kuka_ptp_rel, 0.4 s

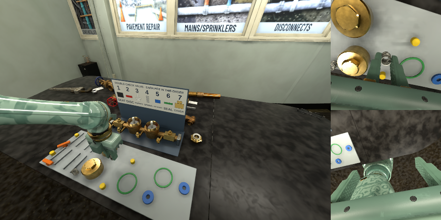R joints 161 61 -95 116 -111 156 -168, 339 -285 408, 0 -1 -100, -25 -97 0, 110. L joints 124 53 -122 119 117 -84 74, 464 248 78, 0 1 -100, -22 -98 0, 18. Torso joints 201. Base. Head 6 36. Camera 216 9 499, 81 8 -59, 10 -100 0

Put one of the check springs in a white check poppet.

R: PTP_REL {A1 -0.29, A2 0.04, A3 0.17, A4 0.15, A5 0.10, A6 -0.21, A7 0.29}
L: PTP_REL {A1 3.38, A2 -8.35, A3 2.73, A4 -16.44, A5 12.86, A6 -5.67, A7 -8.04}
L: GRIP(10.6)
SET_torso({t1 1.0})
